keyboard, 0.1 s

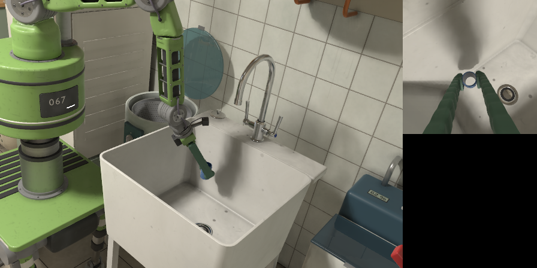R 134 867 1272, 48 84 25, 35 7 -93, 33. Camera 1103, 7 49 87, 99 -13 0

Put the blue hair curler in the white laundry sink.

> d5 f15 s6 k1 x8
